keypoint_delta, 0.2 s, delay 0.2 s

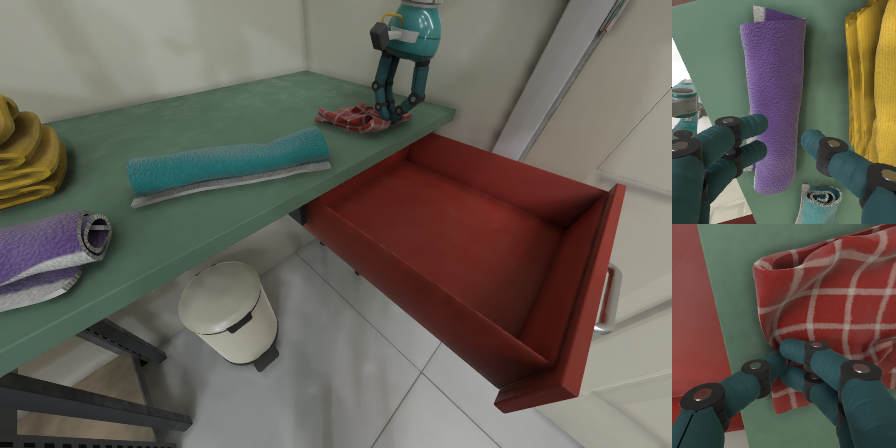R 107 154 450, -6 100 7, -66 -10 74, 0, tips 0 -7 146, 12 5 147, -12 4 146. L -365 42 79, -5 100 9, -45 -10 89, 25, tips 0 22 145, 12 -20 146, -12 -20 147. Base. Head -18 45. Camera 1040, 0 71 71, 100 0 0

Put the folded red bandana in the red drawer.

R529502490496500504496499504t500517491i500487494m500489495 L500500500502501496498500504t500499500i500500500m500499500 B500500500
